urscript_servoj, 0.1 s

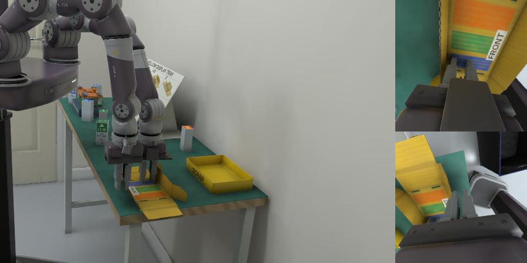R joints 6 43 29 97 -2 11 -124, 407 -229 852, -1 0 -100, -87 -49 1, 12. L joints -35 66 19 64 0 31 -26, 451 -86 814, 1 0 -100, -87 -49 -1, 21. Torso joints 782. Base. Camera 669 -1253 1367, -6 95 -31, 99 10 10
servoj([0.1082, 0.7510, 0.5148, 1.6965, -0.0266, 0.1921, -2.1643]) # right
rq_move(222) # right
servoj([-0.6107, 1.1509, 0.3262, 1.1185, -0.0057, 0.5387, -0.4456]) # left
rq_move(197) # left
set_torso([0.782])
set_base([0.000, 0.000, 0.0000])

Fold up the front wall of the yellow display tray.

servoj([0.0676, 0.8144, 0.4807, 1.6116, 0.0001, 0.2426, -2.1517]) # right
rq_move(219) # right
servoj([-0.6117, 1.1640, 0.3275, 1.1111, -0.0037, 0.5319, -0.4479]) # left
rq_move(196) # left
set_torso([0.781])
set_base([0.000, 0.000, 0.0002])
